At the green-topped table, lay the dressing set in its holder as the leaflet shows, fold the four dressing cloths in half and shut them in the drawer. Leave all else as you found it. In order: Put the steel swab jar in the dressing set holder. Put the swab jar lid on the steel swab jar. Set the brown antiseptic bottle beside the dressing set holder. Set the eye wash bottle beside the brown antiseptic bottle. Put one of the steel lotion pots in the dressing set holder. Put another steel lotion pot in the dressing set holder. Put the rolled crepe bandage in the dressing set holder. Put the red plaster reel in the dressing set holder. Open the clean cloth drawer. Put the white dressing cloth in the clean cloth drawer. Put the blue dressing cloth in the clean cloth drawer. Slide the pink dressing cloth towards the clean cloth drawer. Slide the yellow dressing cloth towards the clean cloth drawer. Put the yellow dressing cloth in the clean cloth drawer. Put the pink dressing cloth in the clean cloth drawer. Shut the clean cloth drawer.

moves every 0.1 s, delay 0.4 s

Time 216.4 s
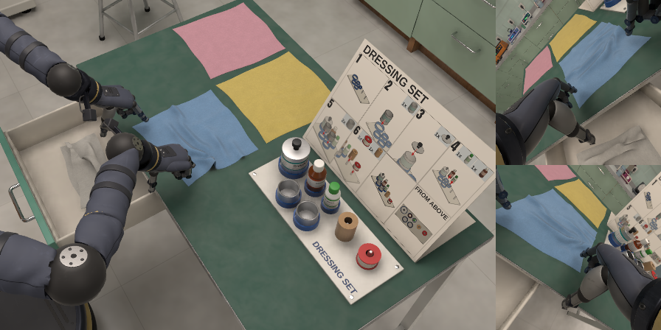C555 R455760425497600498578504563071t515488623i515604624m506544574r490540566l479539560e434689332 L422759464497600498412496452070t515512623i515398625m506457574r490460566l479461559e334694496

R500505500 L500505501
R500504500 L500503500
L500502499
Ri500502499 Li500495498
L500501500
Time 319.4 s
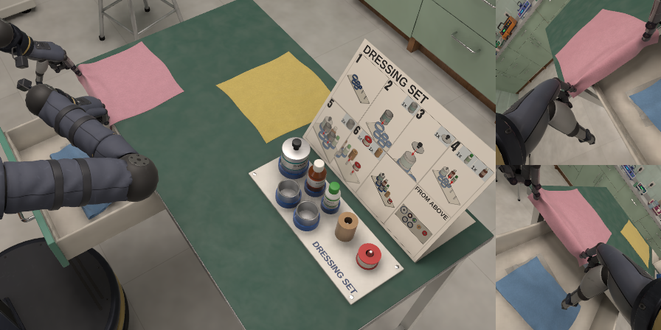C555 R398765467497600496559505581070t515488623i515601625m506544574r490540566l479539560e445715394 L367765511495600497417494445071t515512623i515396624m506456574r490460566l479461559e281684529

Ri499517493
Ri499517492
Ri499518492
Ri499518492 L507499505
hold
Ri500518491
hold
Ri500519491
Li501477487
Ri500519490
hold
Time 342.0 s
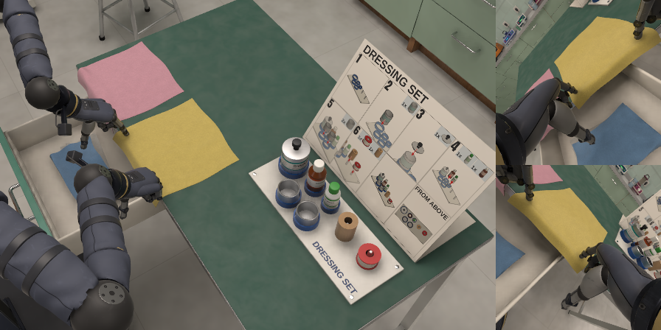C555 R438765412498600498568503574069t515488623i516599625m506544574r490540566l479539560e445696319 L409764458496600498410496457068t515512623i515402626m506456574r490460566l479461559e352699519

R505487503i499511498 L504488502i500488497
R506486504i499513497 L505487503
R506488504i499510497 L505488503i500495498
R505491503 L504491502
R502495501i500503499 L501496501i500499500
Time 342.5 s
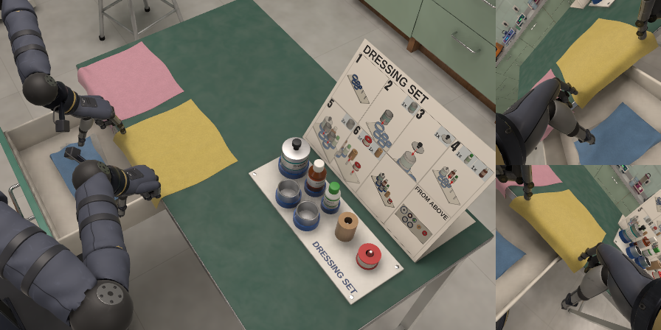C555 R438761412497600497568505573066t515488623i516593627m506544574r490540566l479539560e445695319 L409761458495600498410495457069t515512623i515401626m506456574r490460566l479461559e352698519

hold
hold
hold
hold
hold
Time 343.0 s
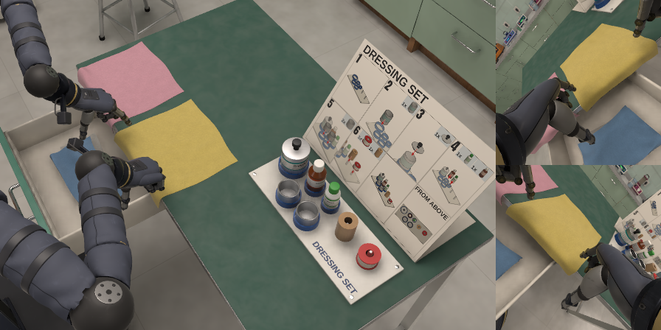C555 R440756413497600496568505573070t515488623i515602625m506544574r490540566l479539560e446693319 L411756459495600498410495457072t515512623i515394623m506456574r490460566l479461559e352695520

L500500500
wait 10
B495500500
B483500500
B467500500
B455500500
L496497497 B449500500
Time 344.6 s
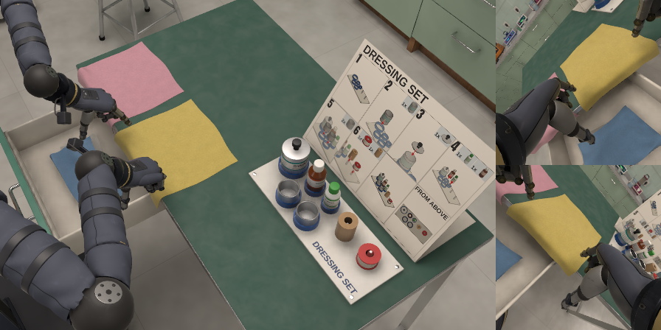C555 R440757413497600496568505573071t515488623i515605624m506544574r490540566l479539560e446693319 L411756459495600498410495457072t515512623i515394624m506456574r490460566l479461559e352695520

B449500500
B457500500
R502501502 B470500500
B486500500
hold
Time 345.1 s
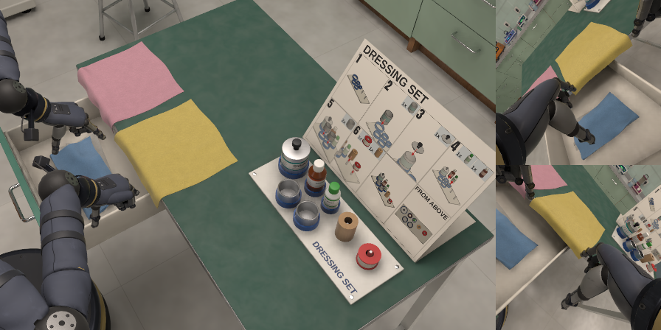C555 R423756400497600497568505573071t515488623i515605624m506544574r490540566l479539560e432693308 L394756445495600498410495457072t515512623i515394624m506456574r490460566l479461559e337695508

hold
hold
hold
hold
hold
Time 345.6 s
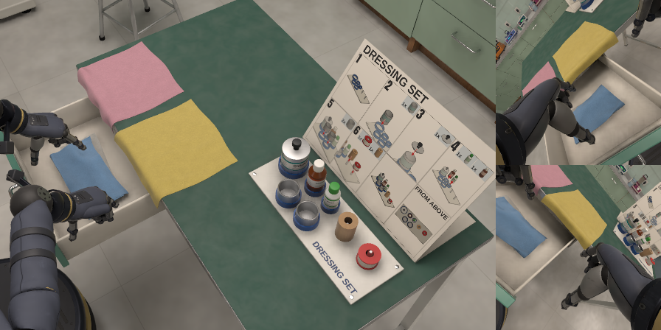C555 R415756394497600497568505573071t515488623i515605624m506544574r490540566l479539560e421693300 L386756439495600498410495457072t515512623i515394624m506456574r490460566l479461559e327695500

hold
hold
hold
hold
hold
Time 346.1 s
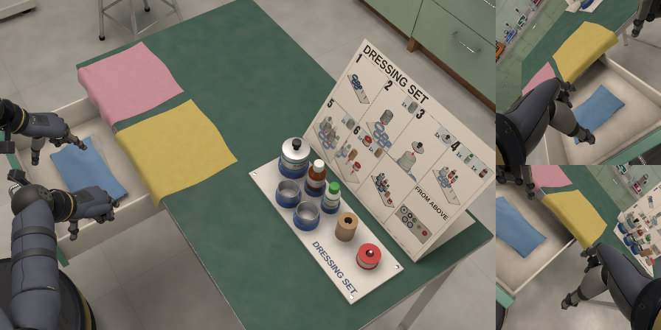C555 R415756394497600496568505573071t515488623i515605624m506544574r490540566l479539560e421693300 L386756439495600498410495457072t515512623i515394624m506456574r490460566l479461559e327695500

hold
hold
hold
hold
hold
hold
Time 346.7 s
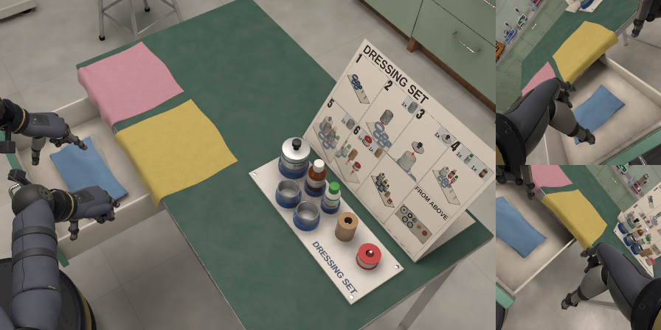C555 R415756394497600496568505573071t515488623i515605624m506544574r490540566l479539560e421693300 L386756439495600498410495457072t515512623i515394624m506456574r490460566l479461559e327695500

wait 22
R502501502501500498500t500508501i500496501 L502501501501500498500t500491502i500510502
R504502504503501496500t500516501i500488501 L504502503502500496500t500483502i500518502
R507504507506502494500t500515501i500488501 L508504505504500492500t500484501
R510506509508502491500t500512500i500491500 L511506507505499489500t500489500i500511500
R513507511510502489500i500492499 L514507509506499487500t500498500i500503500
R514508513511502488500t500504500i500496500 L515508510507499485500t500499500i499500500
R514508514512503487500i500496500 L516508510508499484500t500494500i500505500m500500499l500500499e501510496
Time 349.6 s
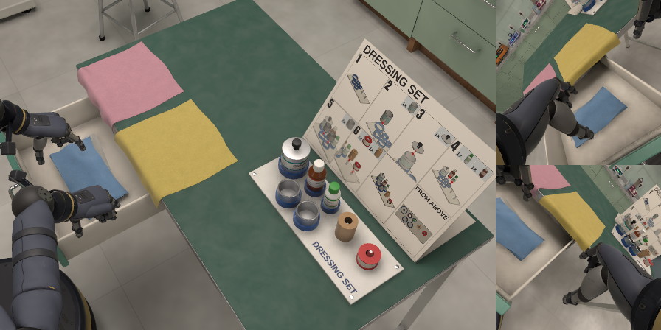C555 R417757395500600500568500573056t515499624i515596626m506544574r490540566l479539560e421694300 L387757440500600500410500457054t515501625i515408626m506456574r490460566l479461559e327695500

R514508514512503487500t500505500i500498500m500500499l500500499 L516508510508499484500t500499500i500502500m500501500l500501500e502510495
R514509513511502487500t500509500i500493500m500500497r500501498l500500498 L516509510507499485500i500501500m500501500e501512495
R514509513511502487500t500502500i500498500m500499500r500501500l501500500 L516510510507499485500t500500499m500500501l500500501
R514508514512503487500t500497500i500501500m500500501 L516509511508499484500t500499500
R514509514512503487500r500500501l500500501 L515509510508499484500m500499500
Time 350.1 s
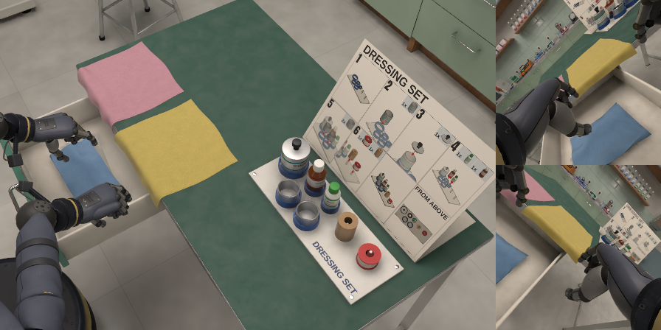C555 R425761403522596519569471567042t516508624i515587626m506544574r490540566l479539560e420700301 L396761446525596514414529457041t515492625i515415626m506456574r490460566l479461559e327700499

R514509514511503487500 L516509510507499485500
R515509514511503487500e497520515 L516509510507500485500e504512491
R514508513511502488500 L515509510507500486500e505511490
R512507511510502489500 L513508508506499487500e504512490
R508506508507502492500 L509506506504499491500
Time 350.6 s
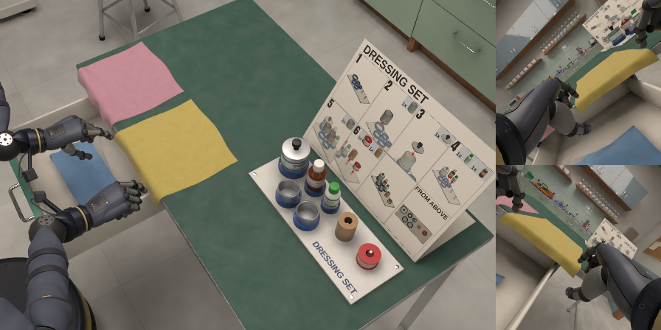C555 R433766411544582537561443554040t515509624i515585625m506544574r490541566l479539560e418711306 L406765452550582528428557462042t515492625i515415626m506456575r490460566l478461560e327708495

R504503505504501495500 L506503503503500494500
R502501502 L503501502
hold
hold
hold
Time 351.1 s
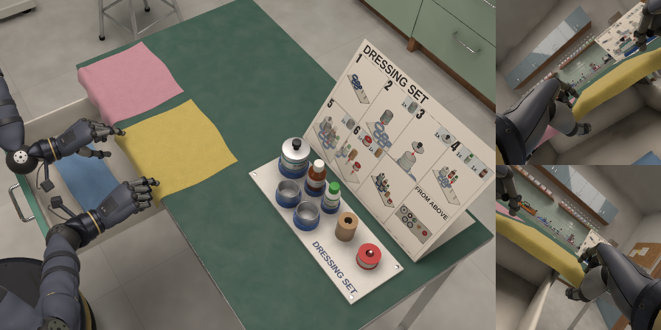C555 R440769418559565547551424541041t515508624i515585625m506544574r490541566l478539560e416721313 L413769457566566536442575469041t515492625i515415626m506456574r490460566l478461560e329714490

R502500502 L502500502
R505500503 L504500503
R508501505 L508499505
R510501506 L510499506
R511501507 L511500507
R511500507 L510499507
